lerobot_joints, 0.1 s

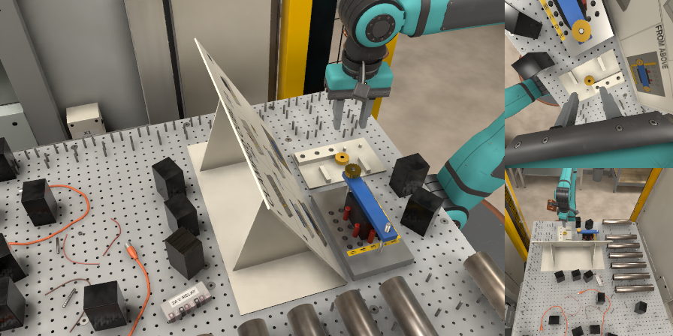R joints 22 -32 123 1 89 97, 314 -100 127, 0 1 -100, 87 -49 -1, 40. Base. Camera 857 377 726, -38 -58 -72, -83 55 0
{"j1.pos": 22.0, "j2.pos": -32.0, "j3.pos": 123.4, "j4.pos": 0.6, "j5.pos": 88.9, "j6.pos": 97.3, "grip.pos": 36, "forward.pos": 0.0, "left.pos": 0.0, "turn_left.pos": 0.0}

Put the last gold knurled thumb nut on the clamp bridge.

{"j1.pos": 23.2, "j2.pos": -32.5, "j3.pos": 126.3, "j4.pos": 0.0, "j5.pos": 86.1, "j6.pos": 83.5, "grip.pos": 36, "forward.pos": 0.0, "left.pos": -0.1, "turn_left.pos": 0.0}
